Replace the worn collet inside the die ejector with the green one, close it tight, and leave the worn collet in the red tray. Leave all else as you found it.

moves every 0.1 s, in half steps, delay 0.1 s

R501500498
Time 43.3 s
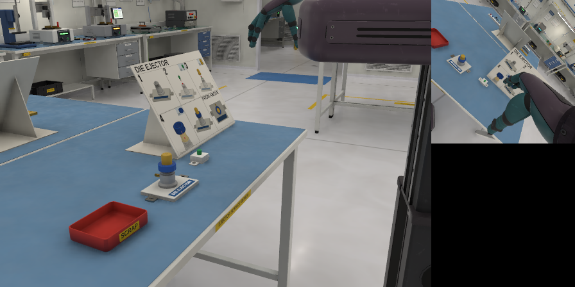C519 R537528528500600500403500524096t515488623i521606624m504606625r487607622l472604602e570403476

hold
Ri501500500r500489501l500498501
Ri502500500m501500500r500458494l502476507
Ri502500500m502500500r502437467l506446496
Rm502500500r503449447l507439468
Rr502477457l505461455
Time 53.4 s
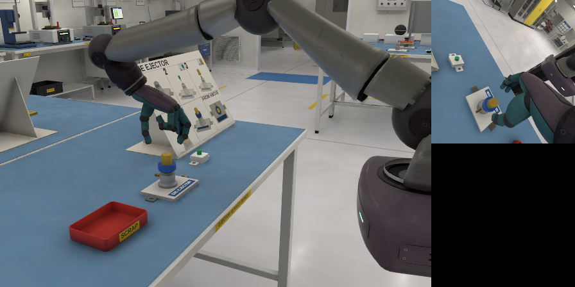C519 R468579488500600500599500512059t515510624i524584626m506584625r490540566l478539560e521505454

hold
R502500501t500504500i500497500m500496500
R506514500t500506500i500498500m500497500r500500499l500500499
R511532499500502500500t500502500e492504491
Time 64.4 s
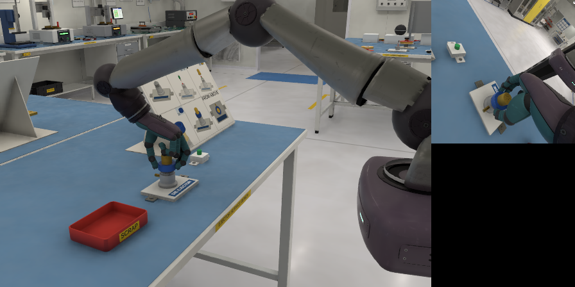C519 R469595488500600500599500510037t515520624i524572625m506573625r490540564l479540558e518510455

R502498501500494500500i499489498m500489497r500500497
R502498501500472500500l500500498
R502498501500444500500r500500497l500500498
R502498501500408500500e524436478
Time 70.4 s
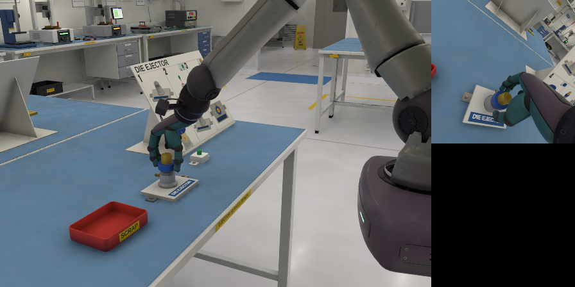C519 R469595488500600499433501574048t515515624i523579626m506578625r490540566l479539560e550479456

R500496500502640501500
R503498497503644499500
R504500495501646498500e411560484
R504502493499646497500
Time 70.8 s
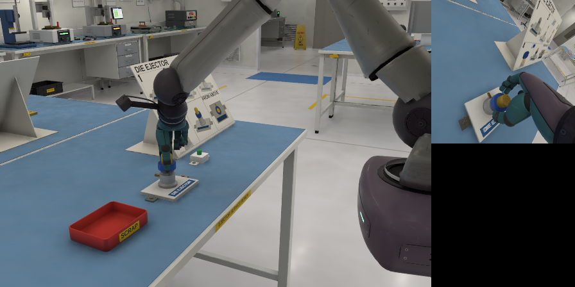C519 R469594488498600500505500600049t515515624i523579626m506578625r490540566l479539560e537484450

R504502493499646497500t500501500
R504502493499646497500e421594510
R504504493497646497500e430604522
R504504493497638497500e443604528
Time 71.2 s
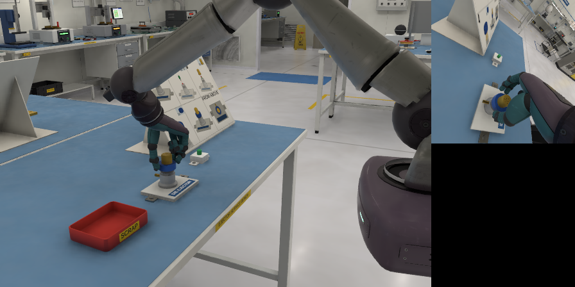C519 R469594488499600502583500556048t515515624i523579626m506578625r490540566l479539560e524497451

R504504493496618499500e459590529
R502502492496588499500
R504502495496552499500
hold
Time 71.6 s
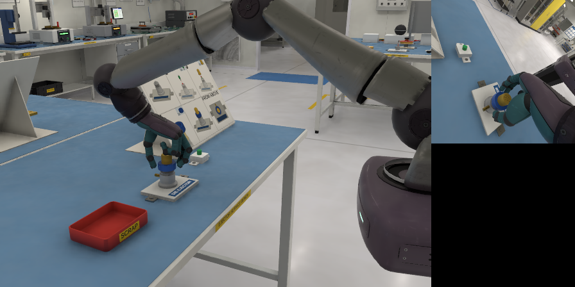C519 R469594488500600501599500514048t515515624i523579626m506578625r490540566l479539560e519509455

hold
hold
hold
hold
hold
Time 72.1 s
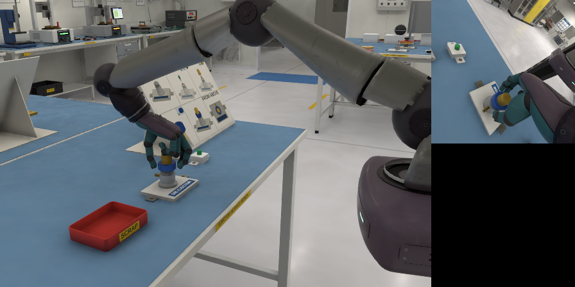C519 R469595488500600500599500511048t515515624i523579626m506578625r490540566l479539560e519510455

hold
R504498499
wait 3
Rt500504500i500496500m500497500
Rt500505500i500495500m500495500
Rt500505500i500494500
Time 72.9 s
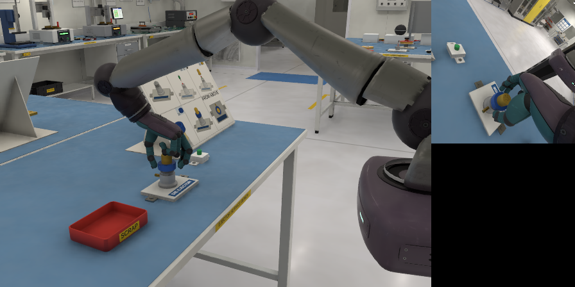C519 R469594488500600500599500511043t515517625i523576626m506576625r490540566l479539560e519509455

Rt500499500i500494500m500496501
Ri500494500m500496501
Ri500499500m500495500
Rm500494500
Rt500508499i500495499m500497499
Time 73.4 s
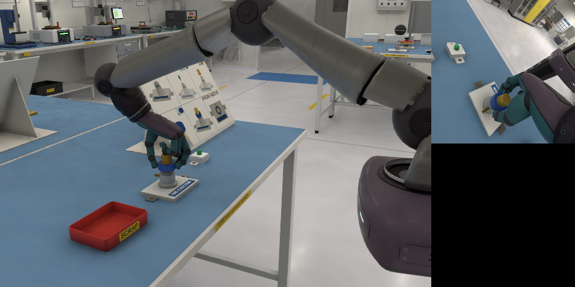C519 R469594488500600500599500511039t515517624i524571626m506571626r490540566l479539559e519509455

Rt501514498i499491498m500494497r500500497l501500497
Rt501518497i499489498m500492497
Rt501514498i499491498r500500497
R500498500500482500500r500500497l501500497
R500498500500458500500t501514498
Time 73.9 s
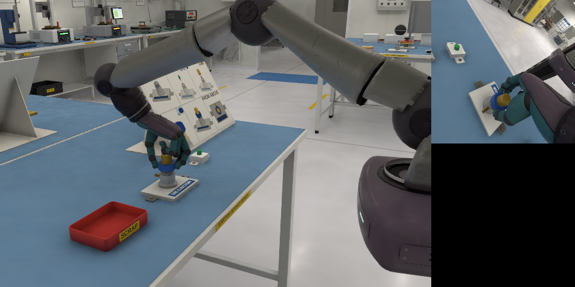C519 R469594488500600500599500515037t515518624i524571626m507571626r490540561l479539555e519509455

R500498500500422500500t501516497i499490498m499491497r500500497
R500498500500390500500t501518496i499489497r500500497l500500498e533424475
R501498498500368500500t501520496i499488497m500490496l500500498
R501496498500358500500r500501498l500501498e562408482
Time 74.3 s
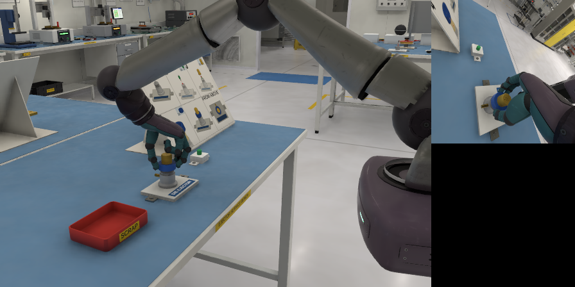C519 R469595488500600500573500568036t515519624i524570625m506570625r491540558l479539553e523499451

R501496498500356500500
R501496498500356500500e578420498
R501496496502356501500r499501499l500501499
R501496496502356501500e586440515
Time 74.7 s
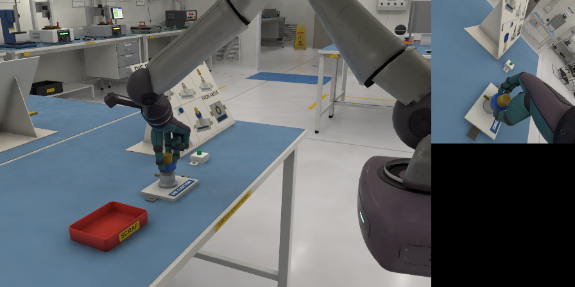C519 R469594488500600500501500600036t515518624i525570625m507570625r490541557l479541552e535485450

R501498496500354500500
R504498495500356500500m499491497r500501499l500501499
R504498495499372502500
R506498496499394502500e571504561
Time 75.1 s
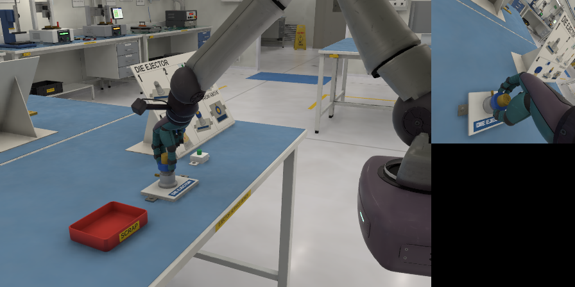C519 R469594488501600500436500577036t516519624i525570626m506571625r490542556l478542551e548479455

R505498497499412502500
R505500497499420502500
R503500499499424502500t501517496i497486497m500488497r500501499e605584637
R503500499497424501500
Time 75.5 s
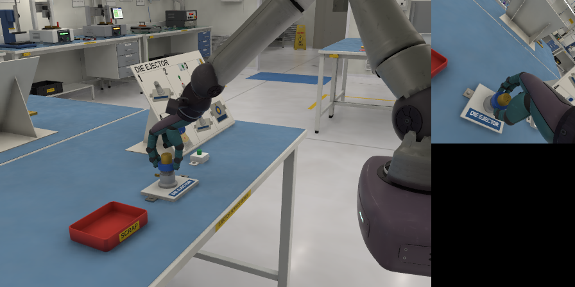C519 R469594487501600501407500538036t515520624i524571626m505572625r490542556l478542551e561484470

R502498501497424501500
R504498501497420501500
R504498501497412501500
R506498502496402501500e544686579
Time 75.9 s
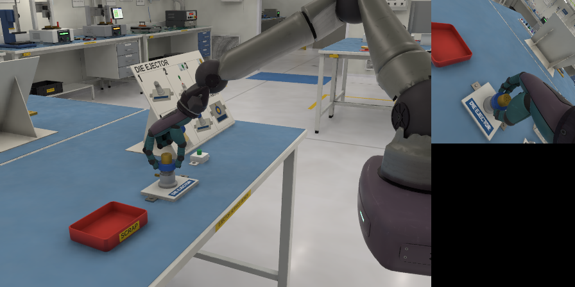C519 R469594487500600502401501487036t515519624i523570626m505570625r490543555l478542551e577508491

R506498502496388501500
R504498501496374501500e459654531
R504498501498364499500
R504498501496358499500e382584487
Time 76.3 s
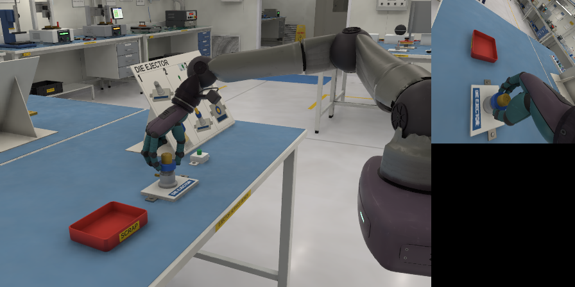C519 R469594487500600501425501433036t517519624i524571626m505570626r490543555l478542551e574534498

R504498499496354499500t499519496i499487497m501491497
R504500501496354499500
R504498501498368499500e352512444
R502498501499390497500
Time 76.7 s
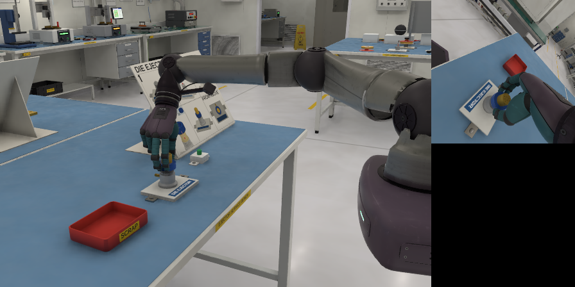C519 R469594487499600500504500400036t517520624i525571626m506571626r490543555l478542551e551540492

R502498501499424497500
hold
R502498501501482498500
hold
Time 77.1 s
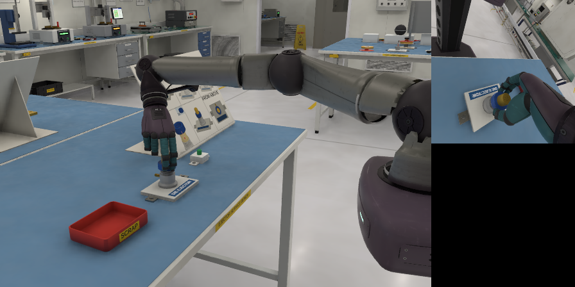C519 R469594487499600499529499404036t516519624i525571626m506571626r490543555l478542551e541540487

hold
hold
R502498501501502498500t499513498i498491498m500493498
R502498501501508498500t500504500i499497500m500498500
R502498501501524498500t500499500i500501500m500501500
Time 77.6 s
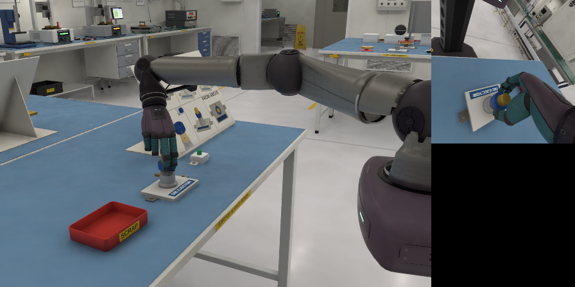C519 R469594487500600499529499404037t516519624i524571626m506572626r490543555l478542551e541540487

R502498501502546501500t500497500i500503500m500503500e544506527
R502500501502580501500t500495500i500506500m500506500r500500501
R502498501500610500500t500495500i499507499m500506499r500499502l500499501
R503496499500632500500t500498500r500498506l501498505e641490552
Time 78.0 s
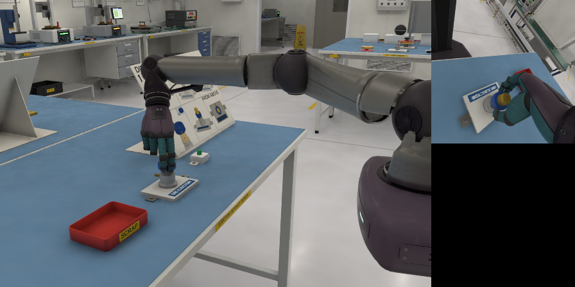C519 R469595488500600501492501400048t516514625i524578626m506578626r490543556l478542551e552540493

R503496497497642501500t500501500i499501500m500501500r500499504l500498504
R501496496497646503500i500499500r500499506l500499506
R502496494497646503500m500499500r500499505e623422510
R504496495497634503500l501500504
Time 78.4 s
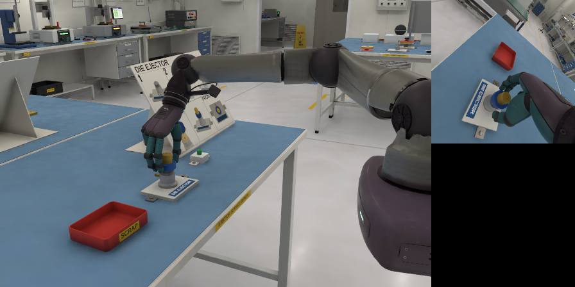C519 R469594488501600502430502428049t516515624i524579626m506579626r490541562l478539557e574533498

R504496495497620503500
R504498495499608504500r500500501
R502500494499598504500e467328426
R502500494499590502500
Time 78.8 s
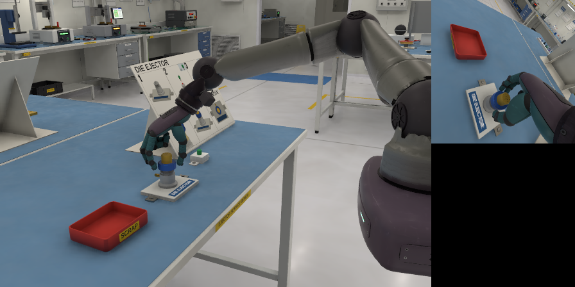C519 R469594488501600500400501495048t516515625i524578625m506578625r490540566l479540559e577509491

R503498497499584502500
R503496499501582503500e390352353
R504492501501580503500
R502488501501580503500
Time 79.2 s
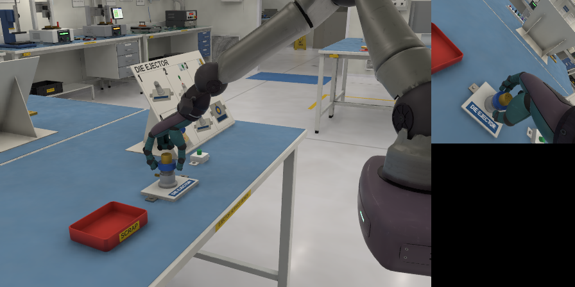C519 R469595487501600500406501535048t516515625i524578625m506578625r490540566l479540559e561485471

R501488503501582503500
R499492502501598503500
R499494502502618501500
R499496502502636501500e418520455
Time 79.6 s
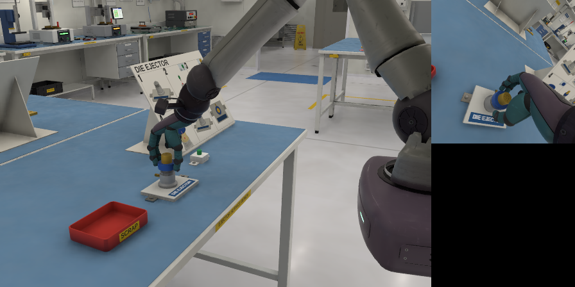C519 R469594488500600499434501575048t516515625i524578625m506578625r490540566l479540559e548479455

R501498498503644499500
R503500497503646499500e411554482
R504502493501646498500t499500500
R504502493499646497500
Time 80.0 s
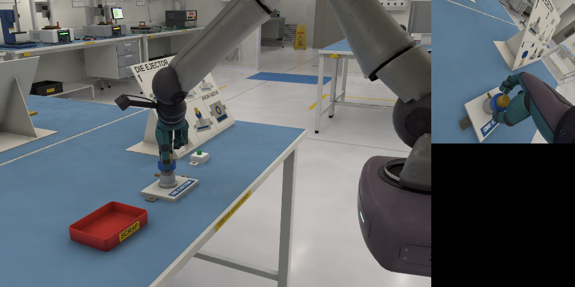C519 R469594488498600500507500600048t515515625i524578625m506578625r490540566l479540559e535486451

R504502493499646497500e418590507
R504502493497646497500e426600516
R505504491497644497500e437606526
R505504491496626499500
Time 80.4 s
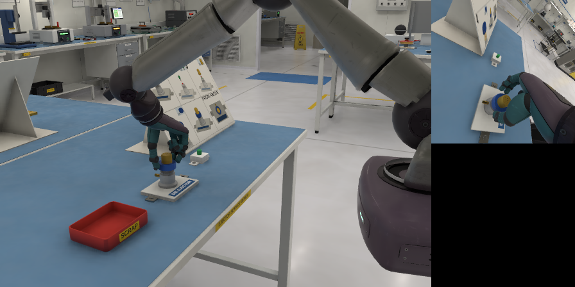C519 R469593489499600502578500563048t515515625i524578625m506578625r490540566l479540559e523499452

R504504493496602499500
R504502495496566499500
hold
hold
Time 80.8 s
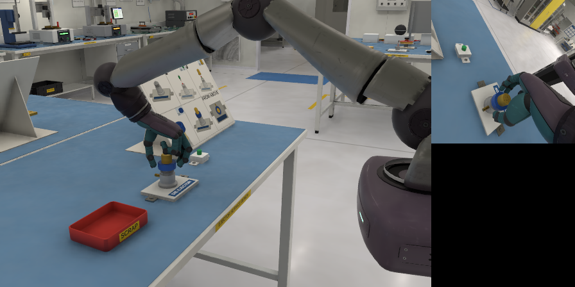C519 R469594488500600501599500514048t515515625i524578625m506578625r490540566l479540559e519509455

R503500499498504499500
R503500499
hold
Rt500505500i500495500m500495500
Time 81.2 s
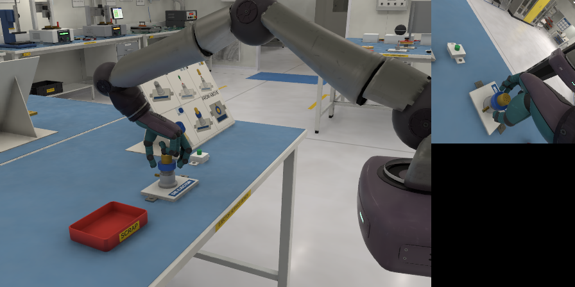C519 R469594488500600500599500511048t515515625i524578625m506578625r490540566l479540559e519509455

hold
Rt500505500i500495500m500495500
Rt500501500i500495500m500495500
Ri500499500m500499500
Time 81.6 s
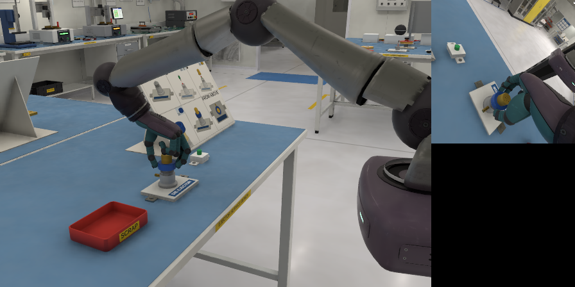C519 R469594488500600500599500511040t515518625i524573625m506573626r490540566l479540559e519509455

Rt501508499i499497499m500497499
Rt501516497i499494499m500494498r500500497l500500497
Rt502522495i499490498m499491497
R503498499500490500500t502520495r500500497
R503498499500468500500t502521495i499489498m500489497r500500497l501500498
R503498499500438500500l501501498
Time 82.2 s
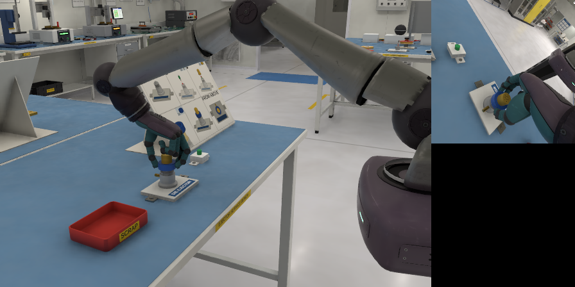C519 R469594487500600500599500513037t515521624i524573625m506573625r490540562l479540557e519508455

R502498501500402500500t501520495r500500497l501501498e530434480
R502498501500378500500r500500497l500500498
R502498501500362500500
R502498501500358500500r499501498l500500498e569410489
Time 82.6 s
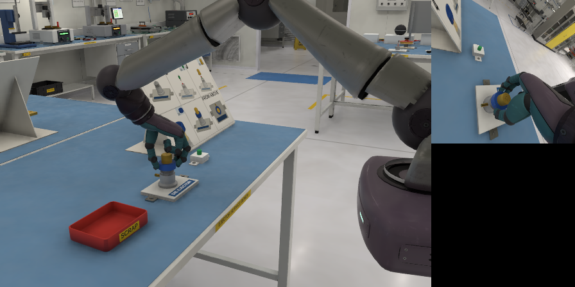C519 R469594488500600500572500570037t514520624i524572625m506572625r491540559l479540554e525496451

R500498500500356500500
R501498498500356500500
R501498498499356502500m500491497r500501499l500501499e587436511
R501498498499356502500
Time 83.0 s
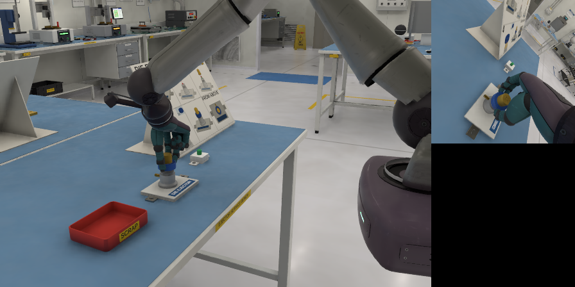C519 R469594488500600500509500600037t514519624i524571625m506571625r490541558l479540552e537483451

R501498496499356502500
R501498496499364502500t503522495r500501499l500501499e580480545
R503498497499384502500e576500563
R503500497499404502500
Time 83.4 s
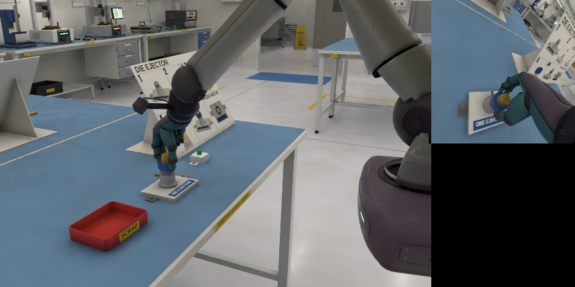C519 R469594488501600500435501576037t515520624i524572625m506572625r490542556l478542551e551479457

R503500499499416502500e584544603
R501500498499420502500
R501500498497422501500
R500498500497422501500
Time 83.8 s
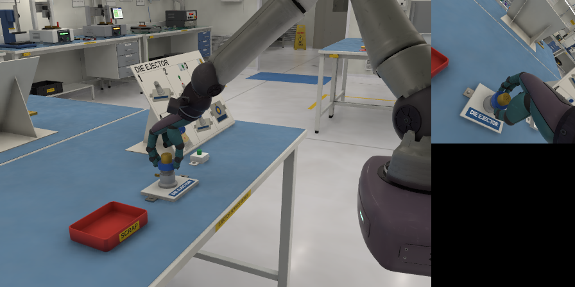C519 R469594487501600501407501536036t515521624i524573625m506573625r490542556l478542551e565488475

R500498500497420501500
R500498500495412503500e581690612
R500498500495402503500
R502498501496390501500
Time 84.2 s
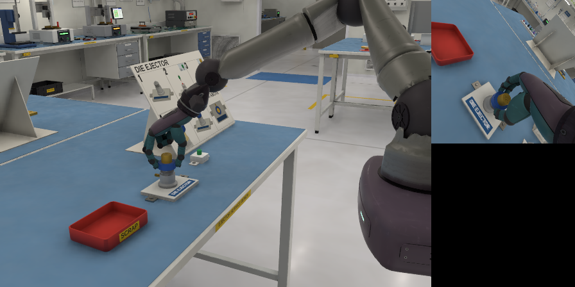C519 R469594488501600502401501490036t515520624i524572625m506572625r490542556l478542551e579515494

R503498499496378501500e466656535
R501498498496366499500
R503498497494358498500
R503498497494354498500t499521495r500501499e360562472
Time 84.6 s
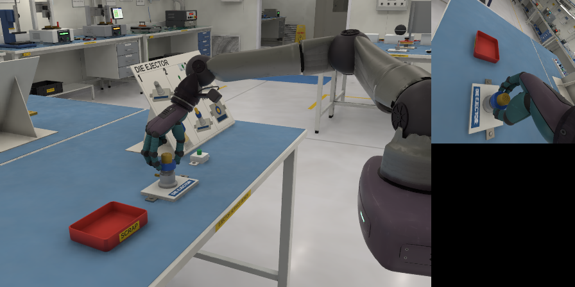C519 R469594488500600502429502429036t517520624i525572626m506572625r490542556l478542551e570535497

R503498497494354498500
R503498497494364498500
R503498497497386497500
R503496497497416497500
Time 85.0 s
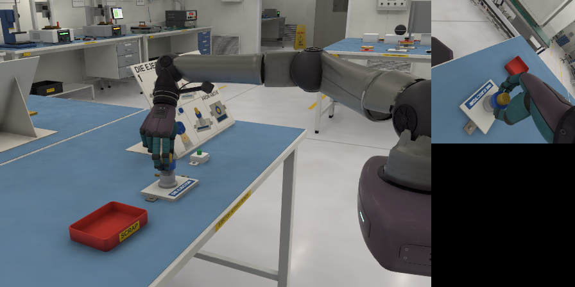C519 R469594488499600501501501400036t516521624i525573626m507573625r490543555l478542551e547540490

R503492497
R503490497499478497500
R503492499499492497500
hold
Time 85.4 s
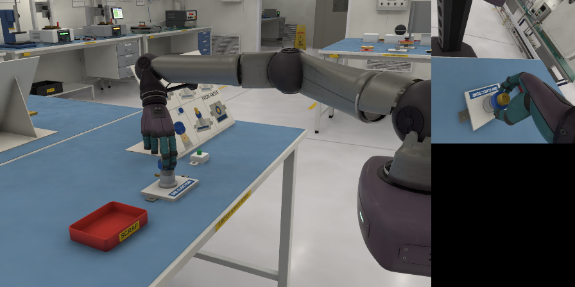C519 R469593488500600500529500404036t515521624i525573626m507573625r490543555l478542551e541539487

hold
hold
hold
hold
R503498497t501520495i498488497
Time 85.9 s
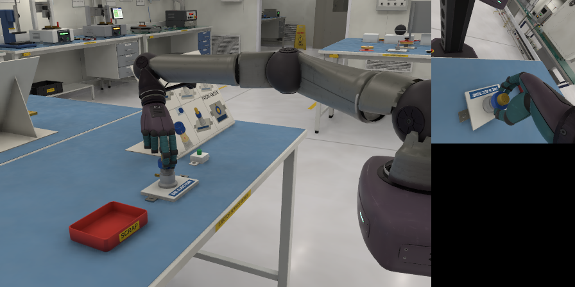C519 R469593488500600500530500405036t515521624i525573626m507573625r490543555l478542551e540539486

hold
hold
hold
R501486496
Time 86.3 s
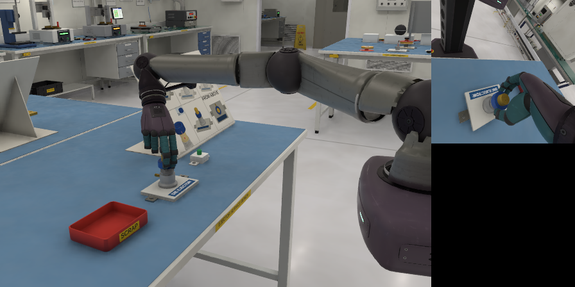C519 R469593488500600500530500404036t514521624i525572625m507573625r490543555l478542551e540539486

R501470496
R501446498
R501432498500502500500
R499436497500512500500t503520495
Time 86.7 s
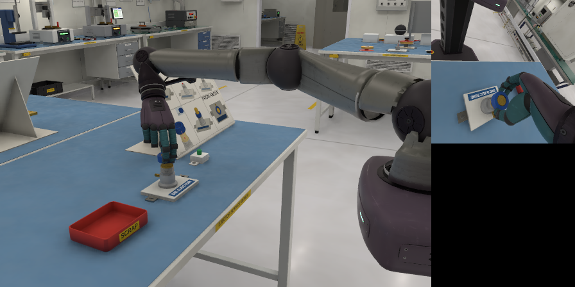C519 R469586487500600500529500404036t514521624i525572625m507573625r490543555l478542551e540535486

R492452498500528500500
R478474495500562500500
R462488494502596501500
R440496491500620500500
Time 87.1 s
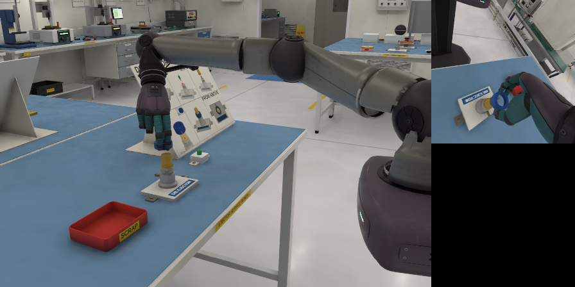C519 R464580487501600501493501400036t515520624i524572625m506572625r490543555l478542551e545532488

R422496487499630502500
R412502486499634502500
R413512484499636502500e545460510
R425540486499636504500
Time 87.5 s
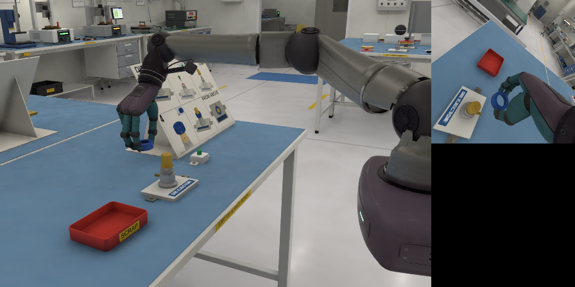C519 R451582485502600501427502432036t515520624i524572625m506572625r490543555l478542551e553527491

R439568489501630504500
R456594492500612506500
R471608493500588506500
R485604495501556504500
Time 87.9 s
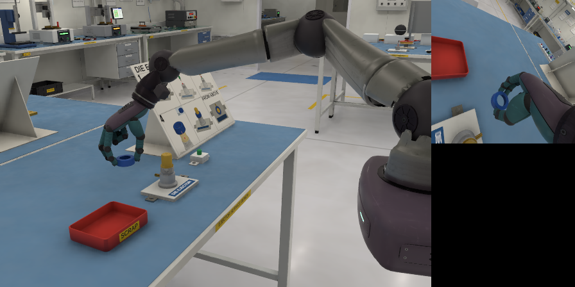C519 R443597484501600499401501486036t515520624i524572625m506572625r490543555l478542551e554517488

R495588496
R500562500501512503500
R503540499e491520503
R503520499
